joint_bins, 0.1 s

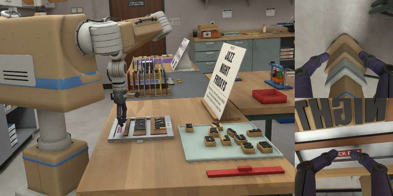R joints 98 9 -119 123 -63 -12 -1, 274 -129 40, 5 2 -100, -93 -36 -5, 22, tips 0 -20 146, 0 19 146. L joints 116 46 -122 132 -69 3 -53, 299 300 117, 0 1 -100, 71 -70 0, 56, tips 0 37 146, 0 -36 147. Torso joints 503. Base. Camera -759 -905 467, 82 51 -25, 52 -86 -6

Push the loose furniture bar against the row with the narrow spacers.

126 127 127 122 129 131 116 44 128 128 128 128 128 128 128 128 128 128 128 128 128 113 128 128 128 128 128 128 128 128 128 128
